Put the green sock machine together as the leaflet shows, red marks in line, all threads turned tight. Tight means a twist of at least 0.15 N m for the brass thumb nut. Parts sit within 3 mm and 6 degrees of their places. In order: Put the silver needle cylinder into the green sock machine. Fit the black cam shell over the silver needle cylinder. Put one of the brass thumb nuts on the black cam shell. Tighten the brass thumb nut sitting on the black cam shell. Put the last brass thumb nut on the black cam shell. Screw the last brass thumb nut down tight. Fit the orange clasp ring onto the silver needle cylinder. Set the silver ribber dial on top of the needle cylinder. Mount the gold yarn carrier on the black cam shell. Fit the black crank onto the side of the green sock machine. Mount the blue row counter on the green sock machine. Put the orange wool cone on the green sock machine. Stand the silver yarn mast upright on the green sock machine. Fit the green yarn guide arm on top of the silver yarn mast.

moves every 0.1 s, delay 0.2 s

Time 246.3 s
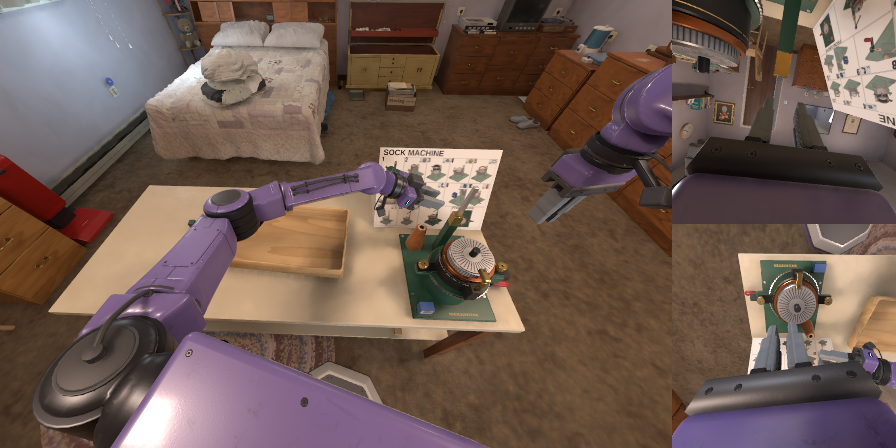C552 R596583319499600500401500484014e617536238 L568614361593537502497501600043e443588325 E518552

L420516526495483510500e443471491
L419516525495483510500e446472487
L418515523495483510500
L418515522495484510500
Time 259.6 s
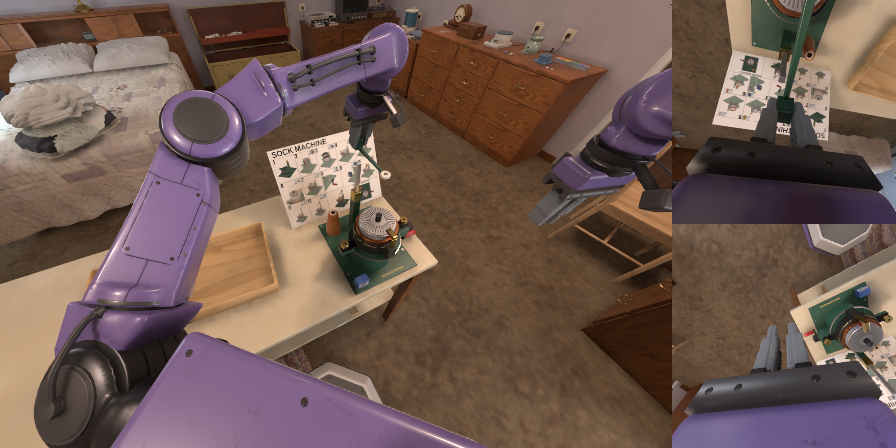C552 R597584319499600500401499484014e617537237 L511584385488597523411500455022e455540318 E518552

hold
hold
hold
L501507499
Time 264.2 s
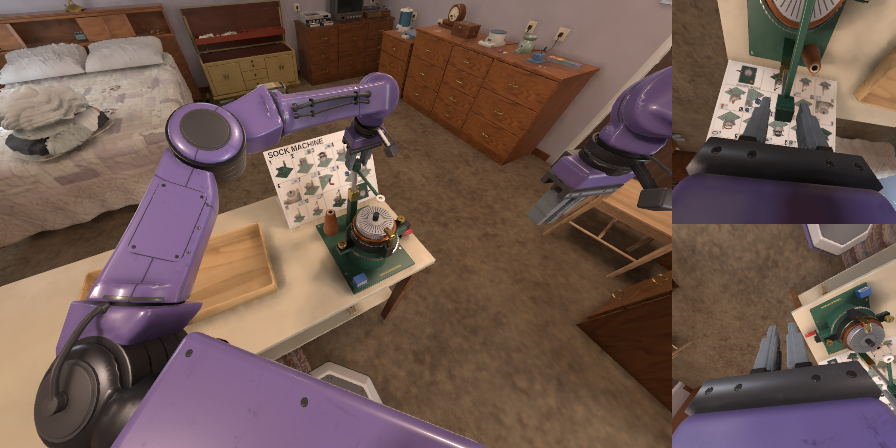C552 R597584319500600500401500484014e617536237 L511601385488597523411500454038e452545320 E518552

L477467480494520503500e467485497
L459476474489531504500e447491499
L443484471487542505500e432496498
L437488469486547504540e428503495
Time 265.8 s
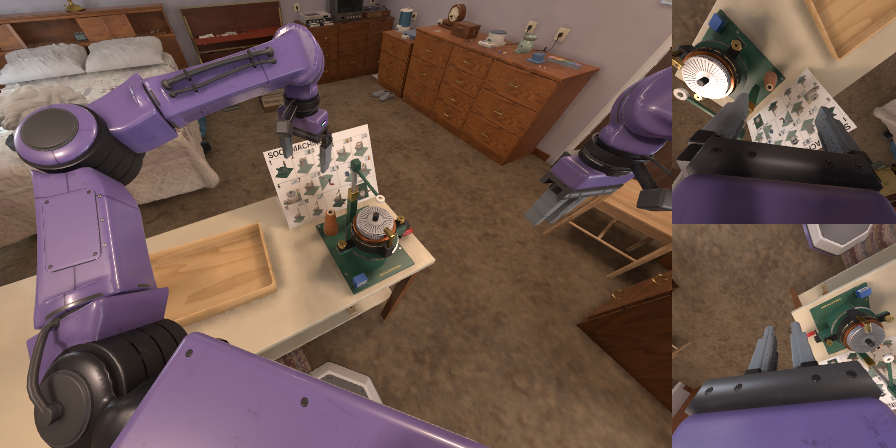C552 R597584319500600500401500484038e617537238 L479585365495600506411493545094e413543315 E518552

R500500500500500500532
hold
hold
hold
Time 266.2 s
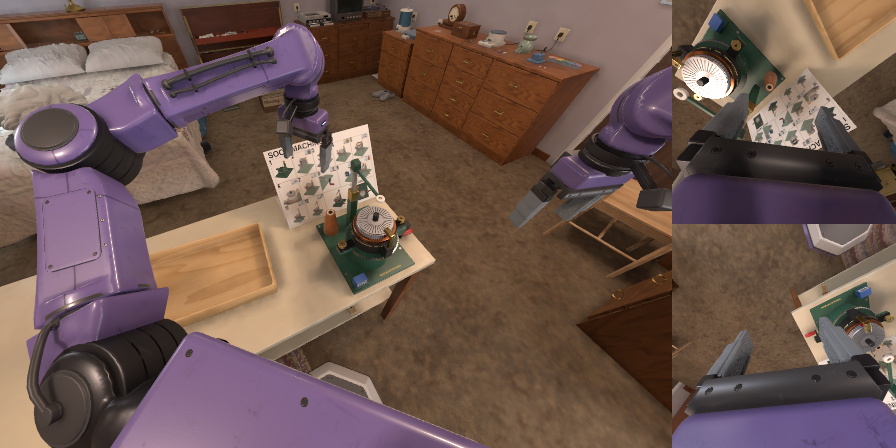C552 R597584319500600500401500484094e617537238 L479585365495600506411493545094e413543315 E518552

hold
hold
hold
hold
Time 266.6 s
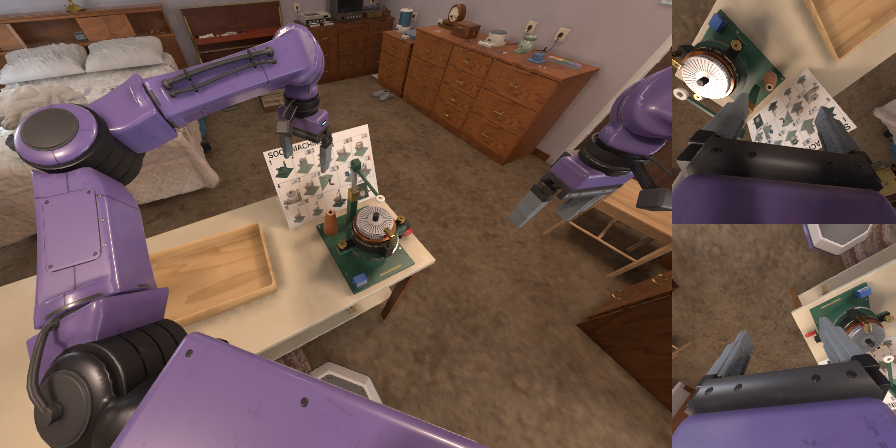C552 R597584319500600500401500484094e617537238 L479585365495600506411493545094e413543315 E518552

hold
hold
hold
hold
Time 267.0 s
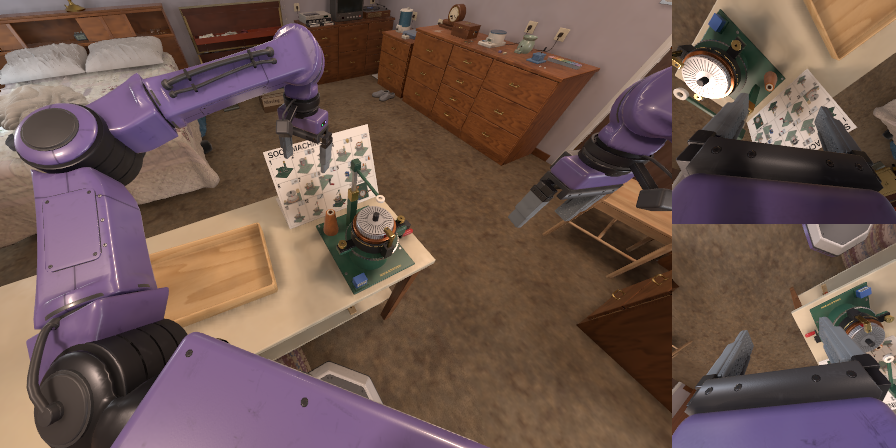C552 R597584319500600500401500484094e617537238 L479585365495600506411493545094e413543315 E518552

done
